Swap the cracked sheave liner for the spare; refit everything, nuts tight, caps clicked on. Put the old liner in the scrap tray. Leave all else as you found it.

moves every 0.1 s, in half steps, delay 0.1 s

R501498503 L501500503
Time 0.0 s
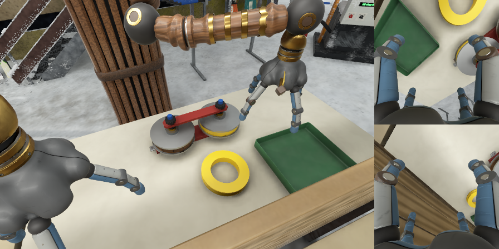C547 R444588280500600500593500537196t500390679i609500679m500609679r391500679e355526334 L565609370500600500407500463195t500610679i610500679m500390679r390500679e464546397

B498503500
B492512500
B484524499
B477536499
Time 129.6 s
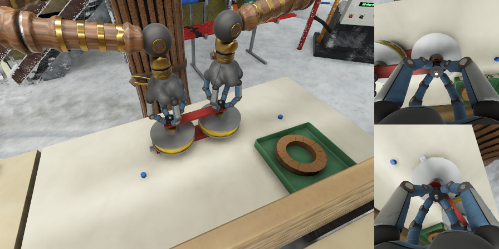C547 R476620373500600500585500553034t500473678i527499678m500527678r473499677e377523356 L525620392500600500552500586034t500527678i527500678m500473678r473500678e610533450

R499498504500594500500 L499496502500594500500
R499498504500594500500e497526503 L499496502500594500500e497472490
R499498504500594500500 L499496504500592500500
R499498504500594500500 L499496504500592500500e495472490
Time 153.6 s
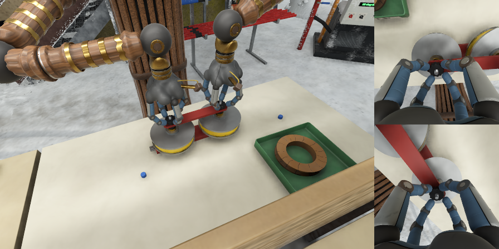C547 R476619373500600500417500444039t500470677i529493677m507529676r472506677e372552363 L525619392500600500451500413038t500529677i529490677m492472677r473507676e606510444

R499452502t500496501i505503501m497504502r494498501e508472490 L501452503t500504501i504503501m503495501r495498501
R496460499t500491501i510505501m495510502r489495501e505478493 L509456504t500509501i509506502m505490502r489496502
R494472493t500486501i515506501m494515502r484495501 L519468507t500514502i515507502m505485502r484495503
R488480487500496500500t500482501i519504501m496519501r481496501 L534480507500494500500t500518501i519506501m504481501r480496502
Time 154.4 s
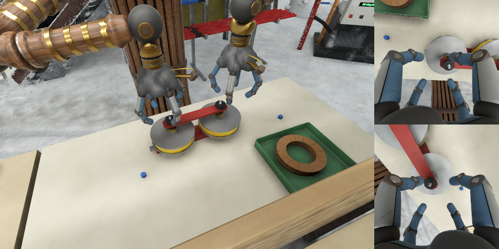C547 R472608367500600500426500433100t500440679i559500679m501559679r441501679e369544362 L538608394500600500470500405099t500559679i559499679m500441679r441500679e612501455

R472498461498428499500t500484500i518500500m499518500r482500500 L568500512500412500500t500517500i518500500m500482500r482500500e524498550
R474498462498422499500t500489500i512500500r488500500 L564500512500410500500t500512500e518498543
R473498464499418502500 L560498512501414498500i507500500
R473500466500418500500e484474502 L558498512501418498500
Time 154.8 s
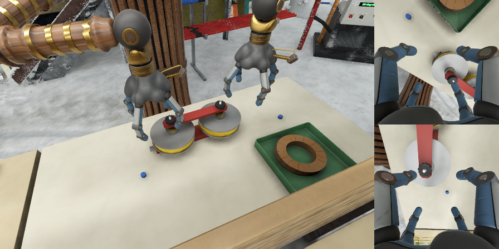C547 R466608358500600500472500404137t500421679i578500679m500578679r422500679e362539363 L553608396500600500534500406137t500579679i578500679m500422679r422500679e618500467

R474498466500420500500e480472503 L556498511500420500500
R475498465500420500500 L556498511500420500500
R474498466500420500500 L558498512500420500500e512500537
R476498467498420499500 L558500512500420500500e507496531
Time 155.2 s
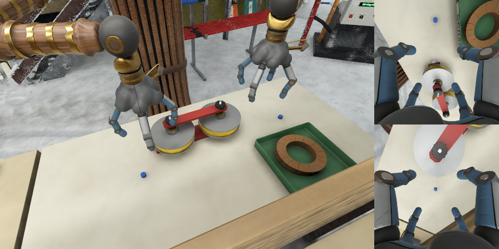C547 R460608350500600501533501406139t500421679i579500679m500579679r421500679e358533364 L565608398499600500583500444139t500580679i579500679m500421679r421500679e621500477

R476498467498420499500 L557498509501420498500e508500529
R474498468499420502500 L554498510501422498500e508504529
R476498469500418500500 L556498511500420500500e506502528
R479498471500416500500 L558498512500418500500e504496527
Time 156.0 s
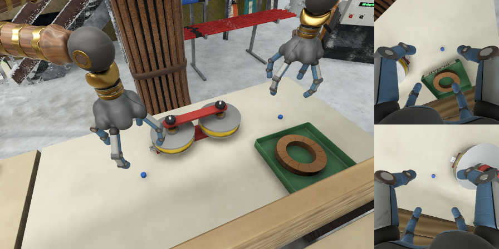C547 R452608337500600500600500494139t500421679i579500679m500579679r421500679e351526366 L590608402500600500582500557139t500580679i579500679m500421679r421500679e625499492

R489504489497452501500 L529504507500434500500
R494502493498468499500 L518504505499456497500
R496502499500482500500 L507504503499474497500
hold
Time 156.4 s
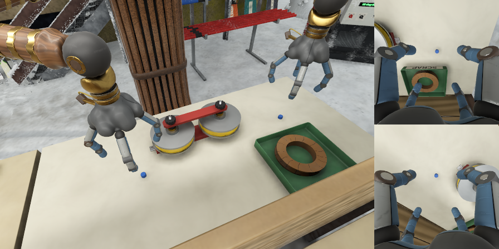C547 R450609334500600500594500534139t500421679i579500679m500579679r421500679e351525366 L597609403500600500542500591139t500580679i579500679m500421679r421500679e625499496

hold
hold
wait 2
L497498503
hold
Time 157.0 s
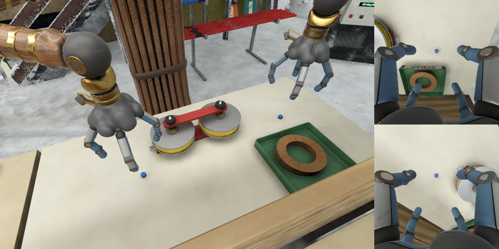C547 R450609334500600500594500535139t500421679i579500679m500579679r421500679e351525366 L597609403500600500540500592139t500580679i579500679m500421679r421500679e625499496

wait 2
Lt500503501i508500501m500496501r492500500
Lt500512502i528500498m500487502r471500498
Lt500521501i544500492m500477501r455500493
Lt500527499i554500481m500475499r445500481
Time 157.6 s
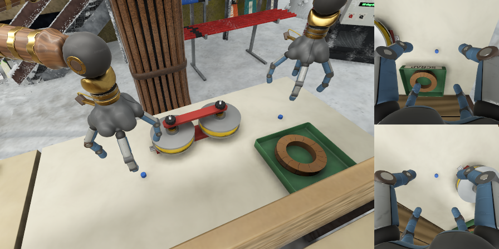C547 R450609334500600500594500535139t500421679i579500679m500579679r421500679e351525366 L597609403500600500540500592155t500588681i596500679m500413680r404500679e625499496

Lt500517498i536500484m500482498r465500484
Lt500509498i521500487r482500488
Li510500492r490500492
Lt500501500
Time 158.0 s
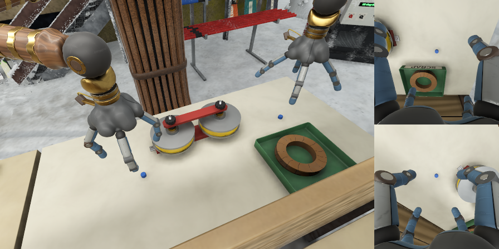C547 R450609334500600500594500535139t500421679i579500679m500579679r421500679e351525366 L597609403500600500540500592195t500609679i639500663m500392679r361500663e625499496

hold
Rt500496501i508500500m500503501r492500500
Rt500488502i529500498m500512502r471500498
Rt500479501i545500493m500522501r455500492
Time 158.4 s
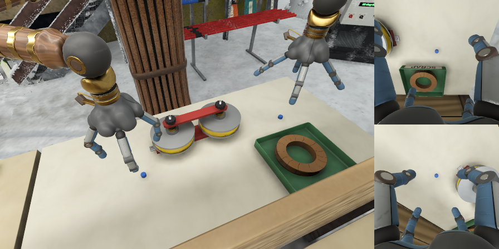C547 R450609334500600500594500535144t500418680i583500679m500581679r417500679e351525366 L597609403500600500540500592195t500610679i645500658m500391679r354500658e625499496

Rt500474499i555500481m500525499r445500481
Rt500483498i537500483m500519498r462500483
Rt500490498i520500487r480500487
Rt500498499i509500492r492500493
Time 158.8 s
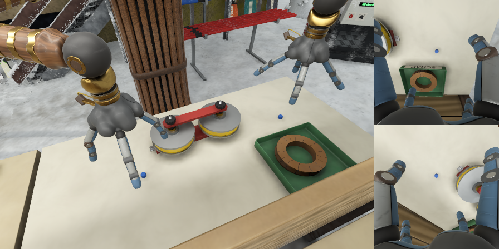C547 R450609334500600500594500535196t500392679i639500663m500608679r359500662e351525366 L597609403500600500540500592195t500610679i645500658m500391679r354500658e625499496

Rt500499500r495500496
Rt500504500m500498500r494500495 Lt500498500m500502500
R497500501t500512500m500493500 Lt500492500m500507500
R497502501t500513500m500488500 L497502501t500488500m500512500
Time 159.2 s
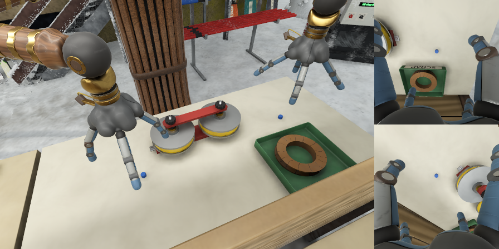C547 R450609334500600500594500535196t500393679i646500658m500608679r355500658e351525366 L597609403500600500540500592195t500609679i645500658m500392679r354500658e625499496

R499508502t500510500m500489500 L497506501t500489500m500511500
R499512502t500506500m500489500 L499510502t500492500m500511500
R499516502t500505500m500489500 L499514502t500494500m500511500
R497518503t500505500m500489500 L497520501t500495500m500511500
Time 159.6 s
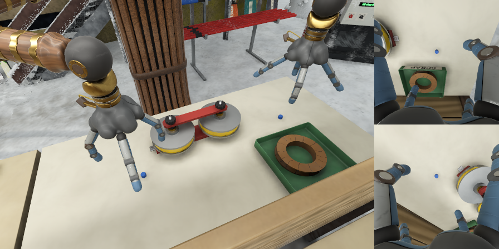C547 R450611334500600500594500535169t500406679i646500657m500594679r354500658e351526366 L597611403500600500540500592169t500595679i645500658m500406679r354500658e625500495

R497524503t500506500m500489500 L497524501500500500500t500494500m500511500
R497528501t500507500m500489500e507514498 L499526502t500493500m500511500e499516485
R499534502t500507500m500489500e508516497 L499532502t500492500m500511500e501520486
R499538502t500508500m500489500e507522498 L499538502t500492500m500511500e501526486
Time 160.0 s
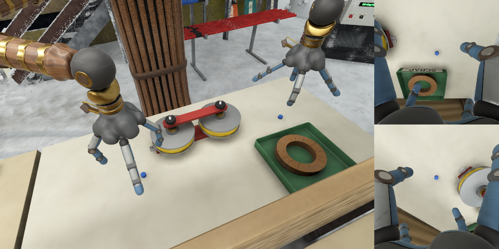C547 R449617334500600500594500535148t500414679i646500657m500581679r354500658e352529366 L597617403500600500540500592148t500587679i645500658m500420679r354500658e626503494

R499542502t500508500m500489500e506526500 L499540502t500492500m500512500e501530487
R497542501t500508500m500488500e508528501 L499540504t500492500m500512500e499530487
R497542503t500508500m500488500e508526501 L497542503t500492500m500512500e498532484
R499542504t500508500m500488500e508526501 L497544501t500492500m500512500e498532484
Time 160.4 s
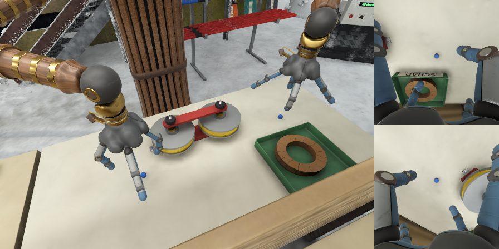C547 R449627334500600500594500535124t500423679i646500657m500567679r354500658e353534366 L597627403500600500540500592124t500577679i645500658m500434679r354500658e626509492

R499542502t500508500m500488500e509522499 L497542501t500492500m500512500
R497540501t500511500m500487500e508526501 L497540501t500489500m500512500
R497536501t500512500m500487500e508524501 L499534502t500488500m500513499
R499532502t500512500m500487495 L499530502t500488500m500513494
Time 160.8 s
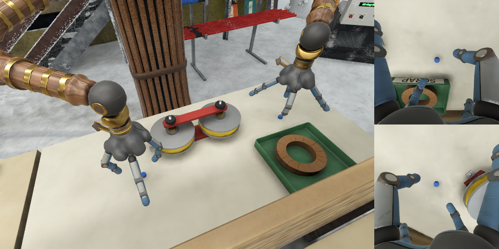C547 R449636334500600500594500535099t500435679i646500657m500553679r354500658e354539367 L597636403500600500540500592099t500566679i645500658m500448679r354500658e626515490

R499526502t500512500m500487489 L499526504t500487500m500512490
R499522502t500512500m500489487 L499522502t500487500m500511487
R499518502t500512496m500489488 L497518501t500487495m500512489
R499514502t500513491m500489493 L497514501t500487489m500511493
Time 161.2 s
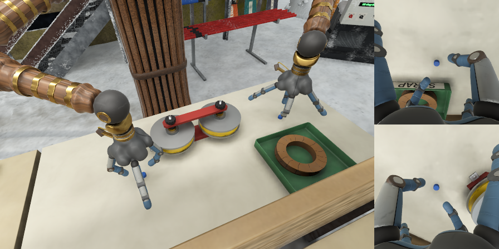C547 R449642334500600500594500535067t500450679i646500657m500537668r354500658e355543367 L597642403500600500540500592067t500549679i645500658m500463667r354500658e626520490

R497508501t500511489m500489497 L497508501t500489488m500510497
R497506501t500510488m500494499 L497504501t500488488
Rt500512492m500496500 Lt500489493
Lt500491496
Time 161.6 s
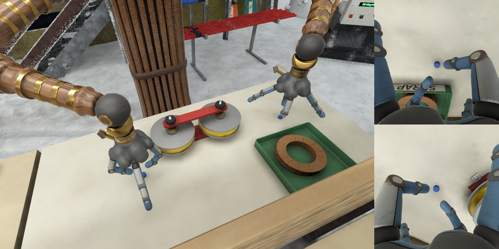C547 R449644334500600500594500535044t500463667i646500657m500526663r354500658e355544367 L597644403500600500540500592043t500536667i645500658m500474663r354500658e626522489

Rt500507499 L499498502t500494499
Rt500504500 Lt500496500
Rt500494502i499500502m500497498r501500500 Lt500507502i499500501m500503498r501500501
Rt500496501i500501500m500500499r500500499 Lt500504501i501500500m500501500r500499500
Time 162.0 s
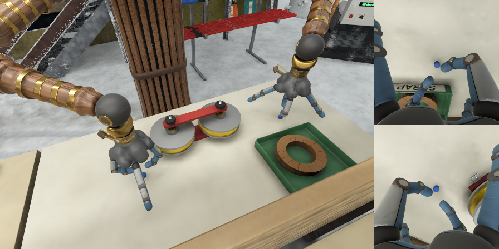C547 R449644334500600500594500535032t500473663i646500657m500525663r354500658e355544368 L597644403500600500540500592032t500526663i645500658m500475663r354500658e626522489

Rt500502499m501500500r499500499 Lt500498499
Ri501500500m500501501 Lt500494499m500499501r500500499
R497498501
Lr499500499
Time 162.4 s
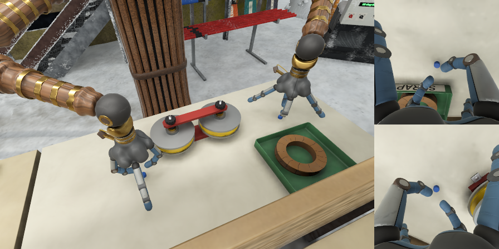C547 R449644334500600500594500535031t500474663i646500657m500525663r353500657e355544368 L597644403500600500540500592031t500526663i645500659m500476663r356500659e626522489

Rt500501500 Li502500498r495500496
Lr495500496
R499504502 L499502502
R499514502 L500514500
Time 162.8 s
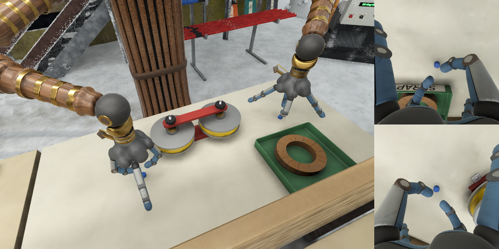C547 R449644334500600500594500535030t500475663i646500657m500525663r354500657e355544368 L597644403500600500540500592030t500525663i644500659m500476663r354500658e626522489

R497526501 L501526498
R498536499 L498534499e495524481
R499540502 L497538501e495526485
R499538502 L499536502e495524485
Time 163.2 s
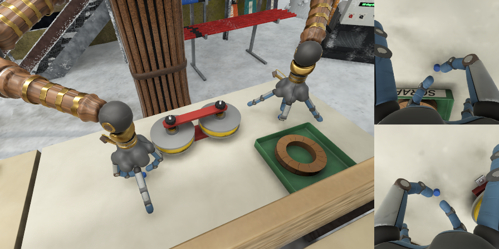C547 R449651334500600500594500535030t500475663i646500657m500525663r354500657e356548368 L597651402500600500540500592030t500525663i644500659m500476663r355500659e625525488

R499530502t500504500m500495500 L499528502t500495500i502500498m500504500r499500499e495524490
R497516501t500510500 L499516502m500505500e497516492
R497506501t500505500m500495500 L499506502t500495500
Rt500505500m500495500 Lt500495500m500505500
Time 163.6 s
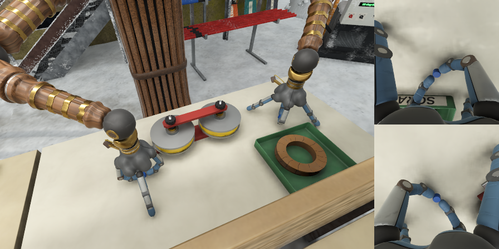C547 R449656334500600500594500535023t500479663i646500657m500522663r354500657e357551369 L597656402500600500540500592024t500522663i643500660m500478663r356500659e625529486

Rt500501500m500499500 L497500501t500495500m500505500
R497502501t500503498i498500502m500498498r503500502 Lt500499500m500501500
Rt500504497i493500506m500496496r507500506 Lt500499498i501500499m500503497r499500499
Rt500503498r507500506 Lt500498497i497500502m500505496r504500503
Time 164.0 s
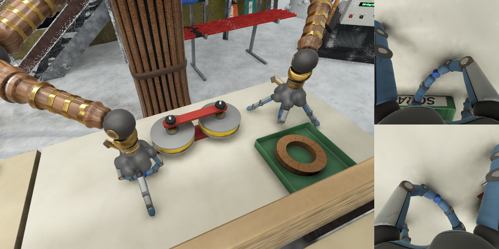C547 R449657334500600500594500535017t500483662i645500658m500519662r355500659e357551369 L597656402500600500540500592017t500518663i643500660m500481663r356500659e625530486

Ri492500506m500496498r508500506 Li494500505r507500506
Ri492500506r508500506 Lt500497499i494500505r507500506
Ri492500506r508500506 Li495500504r505500504
Ri492500506r508500506 Li495500504r505500504
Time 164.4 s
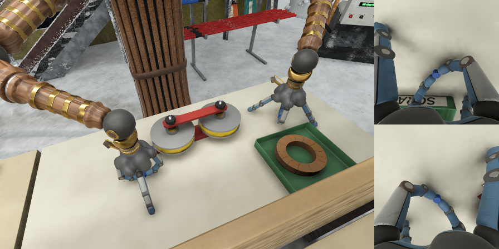C547 R449657334500600500594500535016t500484662i639500663m500519662r362500664e357551369 L597656402500600500540500592016t500518662i638500665m500482662r362500664e625530486

Lt500497498r505500504
R499500502i492500506r508500506 L499500502
R499494502 L499494502
R499486502 L497486501
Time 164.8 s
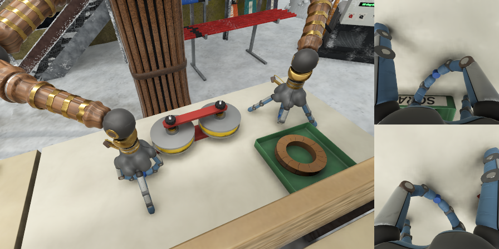C547 R449656334500600500594500535016t500484662i636500666m500519662r364500666e357551369 L597656402500600500540500592016t500518663i637500666m500482662r364500666e625529486

R497476501 L497476501
R497464501e498478493 L499460502
R499448502e497466490 L499434502
R499432502 L497410501
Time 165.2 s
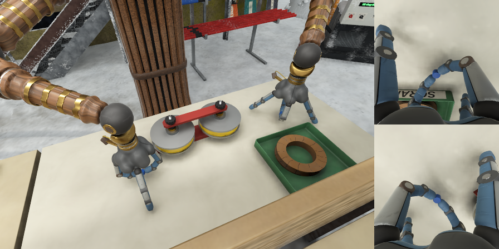C547 R449650334500600500594500535016t500484662i630500670m500519662r370500670e356548368 L597649402500600500540500592016t500518663i633500668m500482662r368500669e625526487

R497416501e500480496 L497390503500502500500e503430510
R499406504e492452493 L487382499500508500500e500424506
R503402510e496436488 L469382497502516501500e495428496
R511404517e500446489 L445396494502526501500e491438484
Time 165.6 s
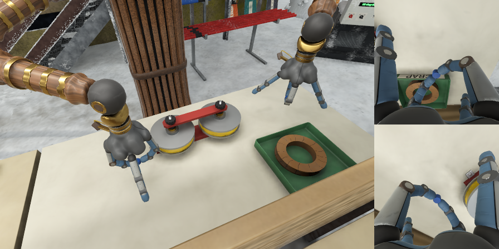C547 R449634334500600500594500535016t500484662i630500670m500519662r370500671e353539367 L596629402501600499542500591016t500518663i633500668m500482662r368500669e626511491

R520412531e508458490 L414420488502538501500e488454465
R531424546e515464489 L392446484502546501500e484472442
R540444563e525476486 L381474482502552501500e483494427
R548464575e534490483 L376492482499552502500e477506416
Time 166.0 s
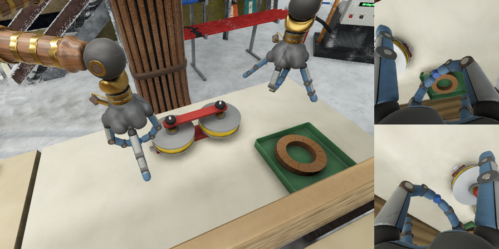C547 R455613342500600499594500535016t500484662i630500670m500519662r370500670e353528365 L576610399501600500568500573016t500518663i633500668m500482662r368500669e623500485

R553482579e544500481 L375498484499550502500e475508415
R554494583e548508480 L375498484500544500500e468512406
R554500583e553512480 L375500484500536500500e461516401
R549506577e554514482 L379502485499524502500e455518405
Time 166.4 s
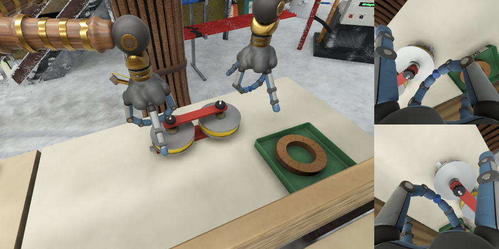C547 R465610357500600499594501535016t500484662i630500670m500519662r370500670e362527361 L552610396501600500588499547016t500518663i633500668m500482662r368500669e618500467

R542510568e549518485 L389508487501514503500e455522412
R534512552e539518489 L408512488e457524423
R520514531 L440516494
R509514516 L470516499
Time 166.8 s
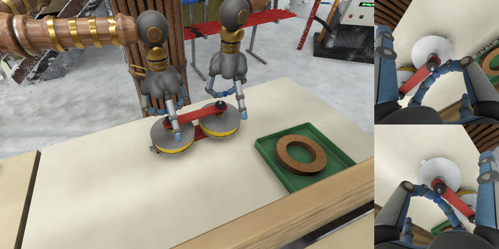C547 R475613372499600500594501535016t500484662i630500670m500519662r370500671e373530358 L527612392500600501593499536016t500517663i633500668m500482662r368500669e608504447

R503512508 L491514501
R500510504501500498500 L499510502
R499508502 L499508502i499500501m500504499
L499504502
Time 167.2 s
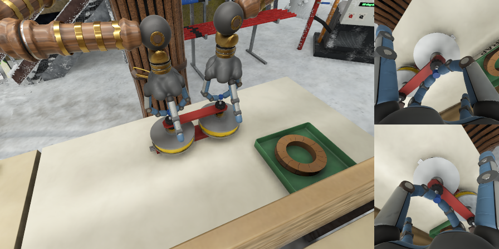C547 R476615373500600500594500535016t500484662i630500670m500519662r370500670e374532358 L525615392500600501593500536016t500517663i633500668m500482662r368500669e606507444

L499502502
R499500502 L499500502498502499500
Lt500496498m500505497
L499498502500500500500
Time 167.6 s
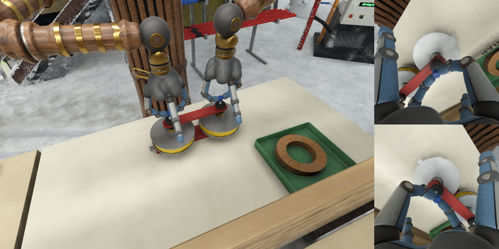C547 R476616373500600500594500535016t500484662i630500670m500519662r370500671e374533358 L525616392500600500594500535016t500517663i631500670m500482663r368500669e606507444

hold
hold
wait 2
L501498503
hold
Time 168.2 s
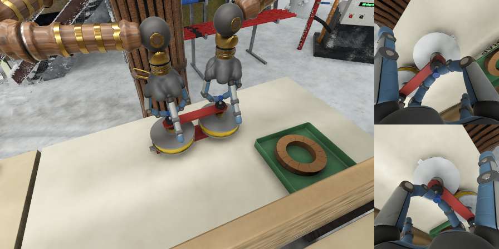C547 R476616373500600500594500535016t500484662i630500670m500519662r370500671e374533358 L525616392500600500594500535015t500517663i631500670m500482663r368500669e606507444

Rt500503498i499500500m502496498r501500501 L501500503
hold
Ri498500501m501496498r501500500
Ri496500502r498500498
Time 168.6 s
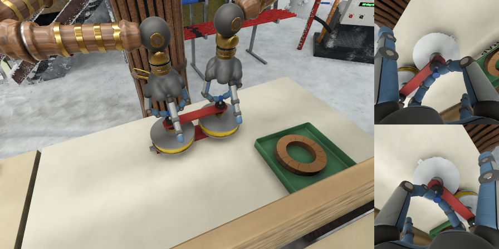C547 R476616373500600500594500535016t500484662i628500671m501519662r370500671e374533358 L525616392500600500594500535015t500517663i631500670m500482663r368500669e607507444

R497504501 L499502502
R497510501 L499506504
R497512501i496500502 L499510504
R499510502 L499510502
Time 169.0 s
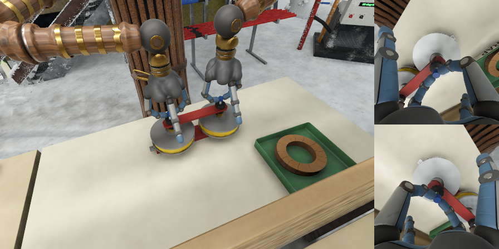C547 R476617373500600500594500535016t500484662i625500673m501519662r374500673e373534358 L525617392500600500594500535015t500517663i631500670m500482663r368500669e607508444

R499508502 L500508500
R499508502 L499506502
hold
hold
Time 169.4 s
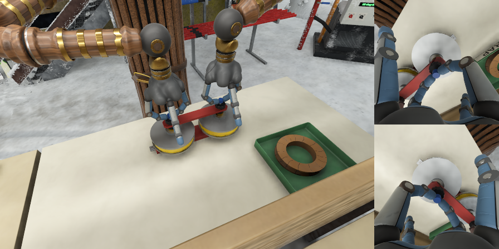C547 R476620373500600500594500535016t500484662i622500674m501519662r374500673e373535359 L525619392500600500594500535015t500517663i631500670m500482663r368500669e606510444

L499500502
hold
R499500502t500502499m499496498r494500496 Lt500497498r500501500
R499502502t500501499m500498499r498500499 L499500504t500499499i501500500m500502498r500501500
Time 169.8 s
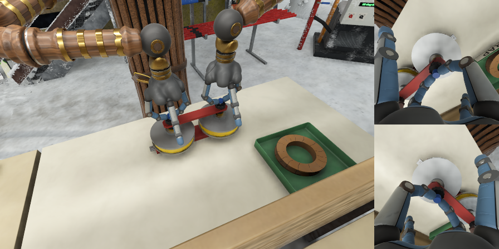C547 R476620373500600500594500535016t500484662i622500674m501519662r374500673e373535359 L525619392500600500594500535015t500517663i631500670m500482663r368500669e606510444

R499504502t500499500m500501500r499500500 L499504504t500501500m500499500r500499500
Rr501500500 Lr500499500
Rt500498500m500502500 Lt500502500i500500501m500498500
R499500502t500497500m500503500r502500501 Lt500502500i498500502m500498500
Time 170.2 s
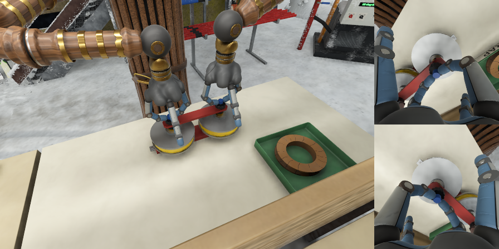C547 R476620373500600500594500535018t500483662i622500674m500520663r374500673e373536359 L525620392500600500594500535018t500518663i631500670m500481663r368500669e606510444

Rt500493500i504500498m500505500r499500500 L499498502t500505500i500500501m500495500r499500499
R500488504i514500492r489500493 L499490502t500505500i508500494m500495500r493500494
R500476504t500502500i524500483m500498500r479500484 L499480502t500498500i516500487m500503500r486500488
R501472503m500495500 L499476502t500495500m500506500
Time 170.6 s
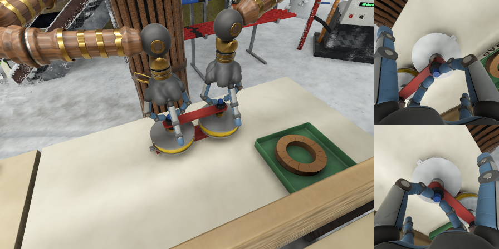C547 R476620373500600500594500535028t500477662i626500672m500524662r372500672e373535359 L525619392500600500594500535026t500523663i632500669m500477663r369500670e607510444

R499476502i512500490m500495500e506482496 L499478502e495484496
R499486504t500505500m500495500 L499486502t500495499m500506499
Rt500504500m500495500 Lt500495500m500506500
Rt500504500m500495500 Lt500495500m500506500
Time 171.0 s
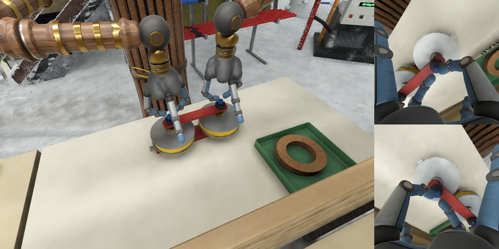C547 R476615373500600500594500535016t500483662i646500658m500519663r357500660e373532358 L525615392500600500594500535013t500516663i642500661m500484663r360500663e606506444

Rt500505500m500495500 Lt500495500m500505499
R499500502m500495500 L499500502t500495500m500506499
R499502502t500504500m500495500 L499502502t500495500m500506500
R499506502t500504500m500495500 L499508502t500495500m500505500
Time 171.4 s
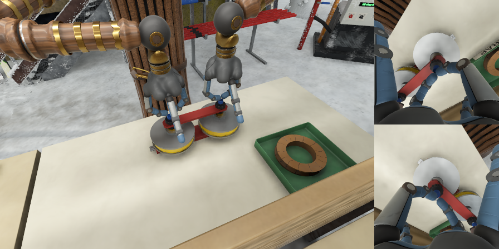C547 R476615373500600500594500535005t500488662i646500657m500513663r357500660e373532358 L525615392500600500594500535000t500510663i643500661m500490663r360500663e606507444

R499512502t500504501m500495500 L499512502t500497498i503500497m500504497r495500495
R499514502t500502500m500498499 L499514502t500493495i498500501m500510492r499500499
R501516503t500503498i498500502m500494496r498500498 L499516502t500495497i492500506m500507495r505500504
R499522502t500508493i493500506m500486489r501500501 L499520502t500490493i494500504m500515489r504500503
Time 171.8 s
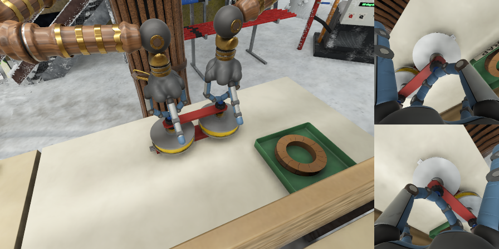C547 R476617373500600500594500535000t500493662i646500657m500508662r357500660e373533358 L525617392500600500594500535000t500507661i639500663m500493661r362500664e606508444

R499526502t500512490m500480483r505500504 L502526501t500486489i497500502m500522482r503500502
R499528502t500513490i492500506m500478482r508500506 L501532503t500485489i500501500m500523481r502500501
R499534502i492500506r509500507 L501536503i501500500r501500501
Ri492500506m500479484r508500506 L502536501t500486491i501500499m500522484r500501500
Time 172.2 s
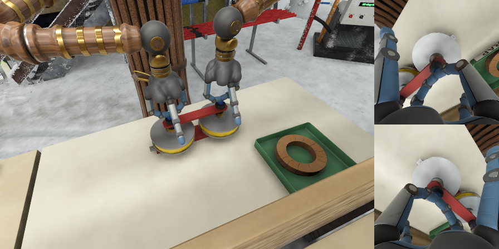C547 R476618373501600500594500535000t500494659i638500664m500507659r363500665e374534358 L525618392500600499594500535000t500506659i629500671m500494659r371500671e606509444

R500532500t500512493i492500505m500480486r508500505
Ri492500505r505500503 Lt500487492i498500501r499500499
Rt500498505i514500489m500501505r485500488 Li495500503
R499530502t500500505m500500505 L499534502i494500504m500521486
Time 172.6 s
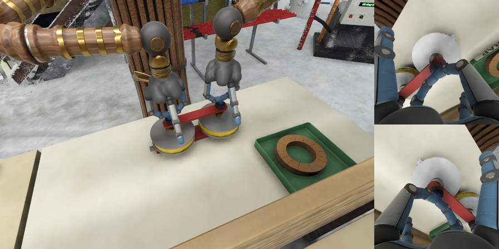C547 R476619373501600500594500535000t500494657i629500670m500507657r372500671e374535358 L525618392500600499594500535000t500506659i630500670m500494658r372500672e606510444

R499520502t500499505 L499524502t500489495i495500503m500517490r497500498
R499506502t500492506m500507506 L499510502t500490496m500516491r495500496
R497496501t500484506m500512505 L499498502t500495498i502500498m500510494r491500494e500490500
R497488501t500476505m500517504 L499490502t500507501i511500492m500496500
